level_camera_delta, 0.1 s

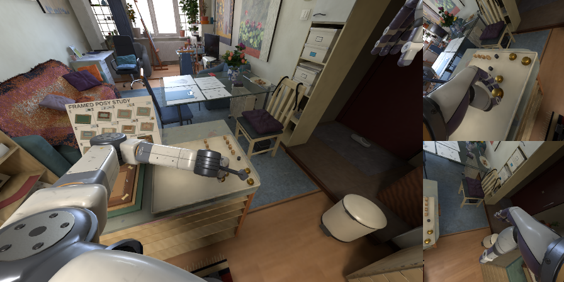R 373 56 339, 0 100 0, 42 0 91, 96, tips 15 -12 123, 21 106 124, 4 106 125, -13 107 122, -28 104 102. L 42 506 351, 0 100 0, -38 0 -93, 16, tips 15 -29 124, 24 -61 126, 6 -60 125, -10 -42 56, -22 -42 51. Base. Head 25 41. Camera 599, 0 66 75, 100 0 0

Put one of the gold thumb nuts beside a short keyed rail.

R500500500 L500500500500500500485t501486496i499507498m499507497r499500501l500500500 B500500510
